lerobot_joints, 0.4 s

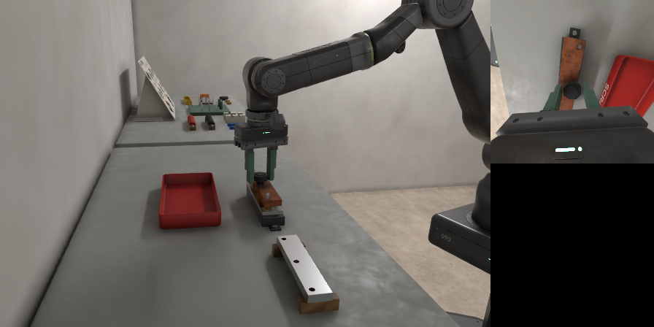R joints 18 47 59 0 74 76, 626 -247 83, -1 1 -100, 100 -6 -1, 40. Torso joints 346. Base. Camera 1056 480 391, -45 -84 -31, -88 47 2
{"j1.pos": 17.6, "j2.pos": 47.3, "j3.pos": 58.8, "j4.pos": 0.3, "j5.pos": 74.3, "j6.pos": 75.9, "grip.pos": 36, "t1.pos": 346.2, "forward.pos": 0.0, "left.pos": 0.0, "turn_left.pos": 0.0}

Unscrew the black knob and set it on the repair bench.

{"j1.pos": 17.5, "j2.pos": 47.3, "j3.pos": 58.8, "j4.pos": 0.0, "j5.pos": 74.4, "j6.pos": 75.5, "grip.pos": 0, "t1.pos": 346.2, "forward.pos": 0.0, "left.pos": 0.0, "turn_left.pos": 0.0}
